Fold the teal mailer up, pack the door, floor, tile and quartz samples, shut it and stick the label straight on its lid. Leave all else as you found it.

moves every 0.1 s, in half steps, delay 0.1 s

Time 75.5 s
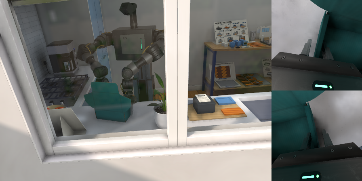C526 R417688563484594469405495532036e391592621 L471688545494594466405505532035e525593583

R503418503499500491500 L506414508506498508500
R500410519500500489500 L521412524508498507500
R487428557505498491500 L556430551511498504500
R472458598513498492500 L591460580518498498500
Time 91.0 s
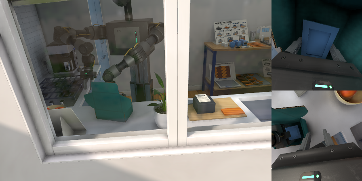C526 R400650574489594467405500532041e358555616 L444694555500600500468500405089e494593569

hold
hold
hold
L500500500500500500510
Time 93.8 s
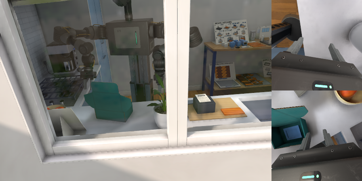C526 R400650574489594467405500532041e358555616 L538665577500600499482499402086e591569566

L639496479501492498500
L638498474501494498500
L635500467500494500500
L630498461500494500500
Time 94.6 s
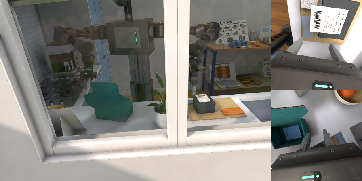C526 R400650575489594467405500532041e358555616 L593665561500600500492500400086e627572605

L625506440
L624506437499494497500
L621508434499494497500
L617510433501494498500e471496443
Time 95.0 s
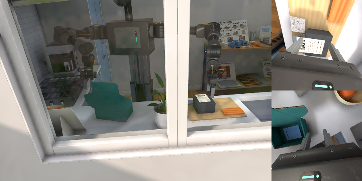C526 R400650575489594467405500532041e358555616 L619667549499600500496500400086e626572603

L610512435
L604510433499496497500
L587510444
L569508454499498497500
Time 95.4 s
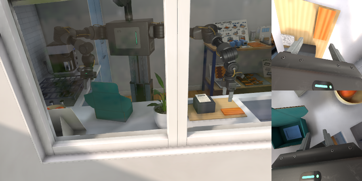C526 R400650574489594467405500532041e358555616 L640669537499600501499501400086e615574587

L540504470
L514502484
hold
hold
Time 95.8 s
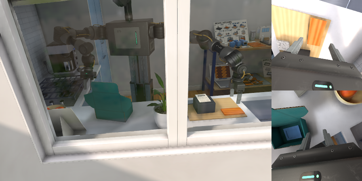C526 R400650574489594467405500532041e358555616 L646670533500600500499500400086e608579580

L499520504
L500544506498498499500
L500568506
L500578506
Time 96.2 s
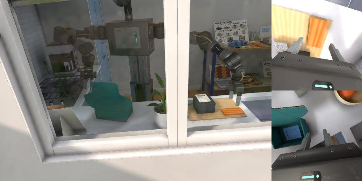C526 R400650575489594467405500532041e358555616 L646677534500600500500500400086e607584581

L499576502
L500564500
L498548499
L497536501
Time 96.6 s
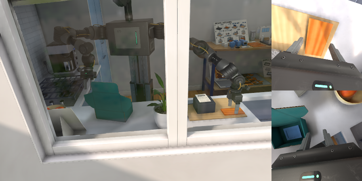C526 R400650574489594467405500532041e358555616 L646691534500600500500500400086e601598579

L500520500
hold
hold
L500498500500500500460
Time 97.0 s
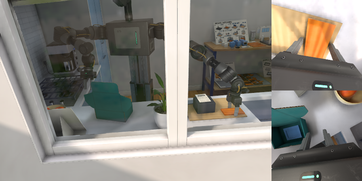C526 R400650574489594467405500532041e358555616 L646694534500600500500500400086e600601579

L500498500500500500460
L500500500500500500460
L497500501500500500460
L499500502500500500490
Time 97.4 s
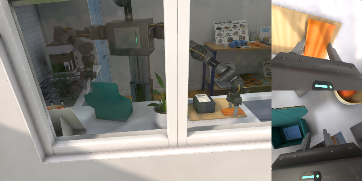C526 R400650574489594467405500532041e358555616 L645694534500600499500499400069e600601579

L500500500500500500490
L500500500501500498490
L500500500
hold
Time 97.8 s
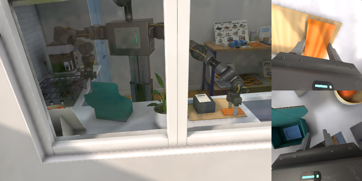C526 R400650574489594467405500532041e358555616 L646694534500600500500500400069e600600579

L500500500500500500500
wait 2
L500474500
L500442500
L499406502
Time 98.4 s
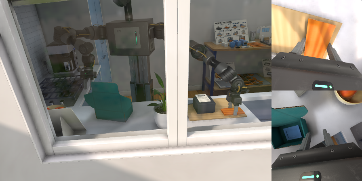C526 R400650574489594467405500532041e358555616 L646691534500600499500499400069e603594579

L491392507
L464406524
L436434539502502501500
L414458551
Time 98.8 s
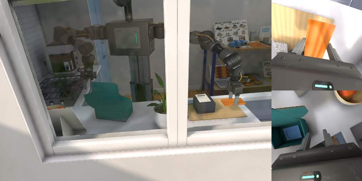C526 R400650574489594468405500532041e358555616 L641672537501600499500499400069e617576591

L397476557499504502500
L385486562499504502500
L376490563501504503500
L374490562501504503500
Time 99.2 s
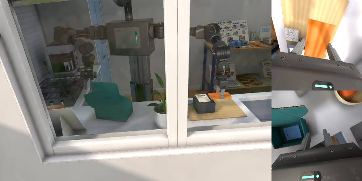C526 R400650575489594467405500532041e358555616 L617667550501600499497499400069e627573605

L373492561501504503500
L371494559501504503500
L370496556504506501500
L367496553504506501500e479498452
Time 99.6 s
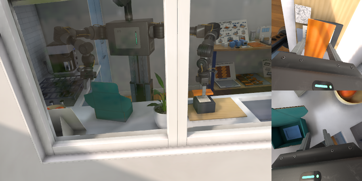C526 R400650575489594467405500532041e358555616 L595665561501600499494499400069e627573605

L365496548502506501500e467498436
L364498544501504503500e452500420
L363500541501506503500e431502402
L363500535502506501500e412506389
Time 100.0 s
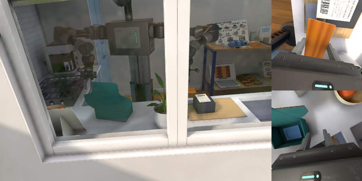C526 R400650574489594467405500532041e358555616 L568665571501600499490499400069e617573589

L360502530502506501500e385504379
L360504523502506501500e366496381
L359504514502508501500e346486389
L360504506502508501500e343494409
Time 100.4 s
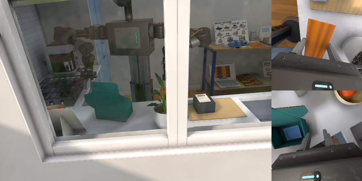C526 R400650574489594467405500532041e358555616 L536666576501600500485500401069e589572565

L362506500500508500500e345504429
L363506492499506502500e352508450
L366508485499508502500e359504466
L367506475499508502500
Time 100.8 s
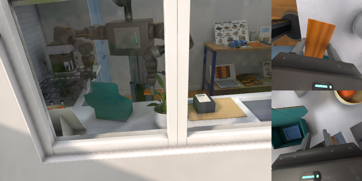C526 R400650574489594467405500532041e358555616 L510667576500600500481500402069e557573554

L365506468500508500500
L368504460500508500500
L370502454499508502500
L374500449499508502500
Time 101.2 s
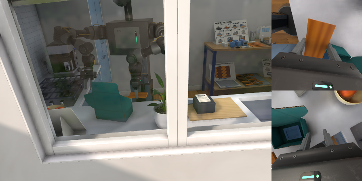C526 R400650574489594467405500532041e358555616 L483668569501600500475501403069e532574553

L376500444497508501500e390494519
L376500444497508501500e381492526
L378504449497506501500
L401524463497504501500
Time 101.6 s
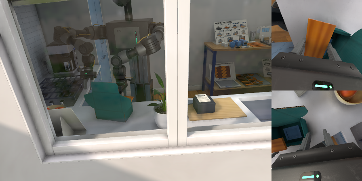C526 R400650574489594467405500532041e358555616 L456669558501600500469500405069e508574559

L433552479
L469576491
L491586495
L504576495
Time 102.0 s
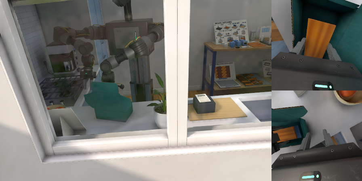C526 R399650575489594467405500532041e358555616 L443680555500600500468500405069e496585566

L506554496500500500500
L504536499
L502526501
L502518501
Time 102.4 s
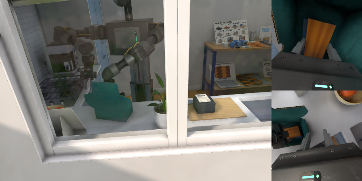C526 R400650574489594467405500532041e358555616 L444691554500600500468500405069e495591568

hold
hold
hold
L502508501500500500510
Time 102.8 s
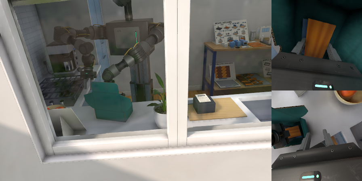C526 R400650575489594467405500532041e358555616 L444691554500600499468500405069e494591568

L502508501500500500509
hold
hold
L502498501
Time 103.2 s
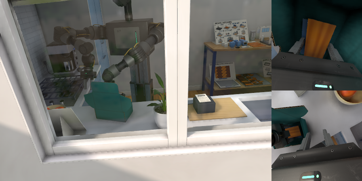C526 R400650575489594467405500532041e358555616 L444692554500600500468500405078e494591568

L502472501
L503438499
L503402499
L518392504500500500490
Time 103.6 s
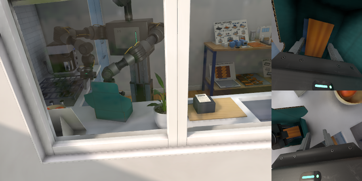C526 R400650574489594467405500532041e358555616 L444684554500600499468499405078e497584565

L557412513
L595446525501498498500e595444459
L621474540503494499500e607456461
L633490551503490499500
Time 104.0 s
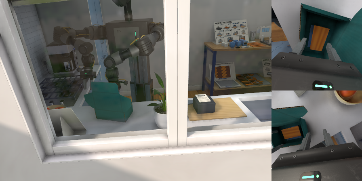C526 R400650575489594467405500532041e358555616 L460668559500600499470499405068e514572557

L635498556502488501500
L636504554501488498500
L636504548501488498500
L638504542503490499500e621498500
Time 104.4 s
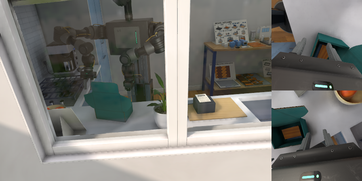C526 R400650574489594467405500532041e358555616 L484667568500600499477499403068e539573553

L640504536503490499500
L639504532501488498500
L641506528501488498500
L640506524500488500500
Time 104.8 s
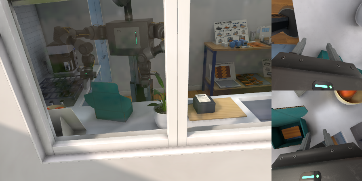C526 R400650574489594467405500532041e358555616 L513668575500600499485499401068e566573556

L640506517502490501500
L641504514503490499500
L642504507501490498500
L641504503500490500500
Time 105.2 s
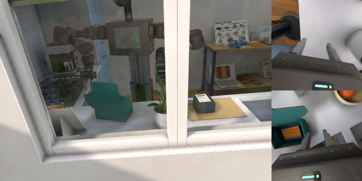C526 R400650574489594467405500532041e358555616 L542669578500600500492500400068e599574572

L640504498500490500500
L639502496500490500500
L635500490498490499500
L627500489499490497500
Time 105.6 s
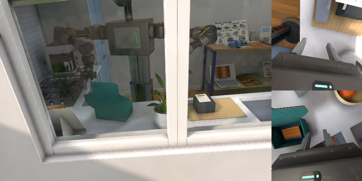C526 R400650575489594467405500532041e358555616 L574670576500600500500500400068e623573599

L603500491501492498500
L572500493
L535500495
hold
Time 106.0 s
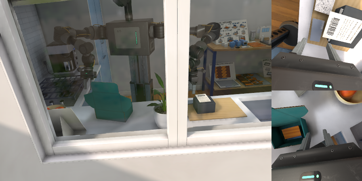C526 R400650575489594467405500532041e358555616 L590670575500600500504500400068e629573612

hold
hold
L478508503500496500495
L459522507500494500500
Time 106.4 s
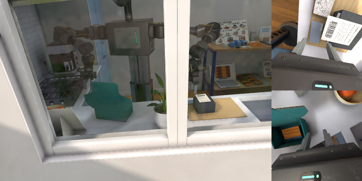C526 R400650574489594467405500532041e358555616 L590670575500600500504500400068e629573610

L462550506500494500500
L478574501
L494582500
L500576500
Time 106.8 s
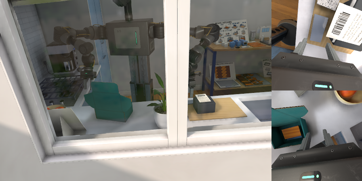C526 R400650574489594467405500532041e358555616 L583682576500600500508500400063e624577601

L501562503
L501544503
L500522500
hold
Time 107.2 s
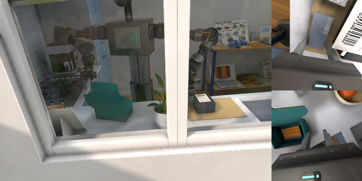C526 R400650574489594467405500532041e358555616 L584694576500600500508500400063e622580597

hold
L499500502500500500460
L501500503500500500460
L502500501500500500460
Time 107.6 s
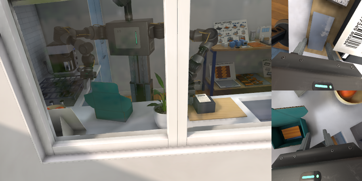C526 R400650574489594467405500532041e358555616 L584694576500600500508500400063e622580597

L500500500500500500460
L498500499498500499490
L498500499500500500490
L500500500500500500490
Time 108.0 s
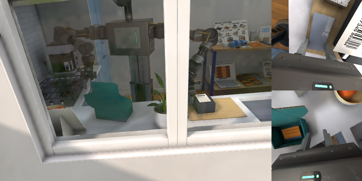C526 R400650574489594467405500532041e358555616 L584694576500600500508500400051e622580597

hold
hold
hold
hold
L498478512
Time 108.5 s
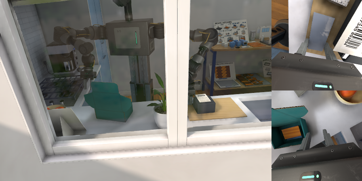C526 R400650574489594467405500532041e358555616 L584694576500600500507500400051e622580597

L499452521
L500422519
L493404513
L471406505500502500500
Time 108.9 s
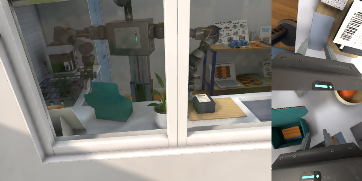C526 R400650574489594467405500532041e358555616 L583680579500600499507499400051e627576605

L441424500500506500500
L402458495503508499500e454496414
L371484493503510499500e420500370
L357496492501512498500
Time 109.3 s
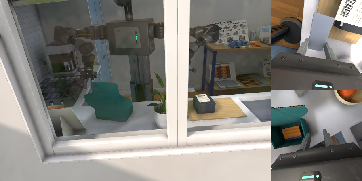C526 R400650575489594467405500532041e358555616 L562669579501600499501499400051e618574591

L353496495500512500500
L355494496501512503500
L358494493501512503500e352500395
L358496488500514500500e333482403
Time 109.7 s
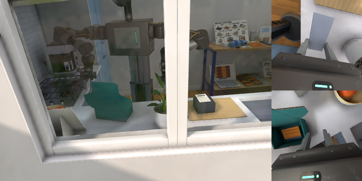C526 R400650574489594467405500532041e358555616 L535669578500600500494500400051e589576566

L360496483500514500500e337480426
L357494478500514500500e345490448
L359494474500512500500e358496465
L362494471499512502500e366492478
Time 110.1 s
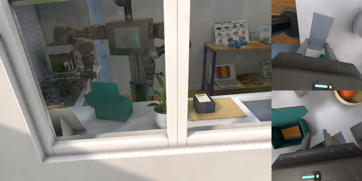C526 R400650574489594468405500532041e358555616 L506668574501600500484500401051e557574554

L361496466499514502500
L366496459499514502500
L365496455500512500500
L365498449498512499500
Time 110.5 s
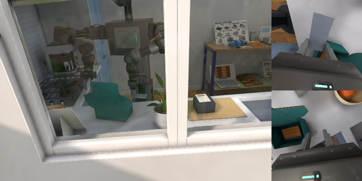C526 R400650575489594467405500532041e358555616 L478667566500600500475501403051e531573553

L366500447497510501500
L370504454497508501500
L374508466497506501500e375504541
L388522482
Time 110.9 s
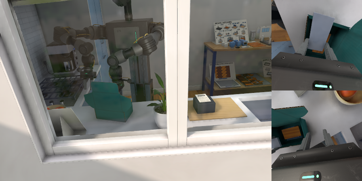C526 R400650574489594467405500532041e358555616 L450668557501600500469500405051e505574560

L407536493497502501500
L445564500
L481580500
L503572497
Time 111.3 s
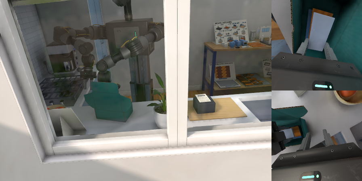C526 R399650575489594467405500532041e358555616 L437680557500600500468500405051e490583569

L508552496500500500500
L505534498
L502526501
L500514500
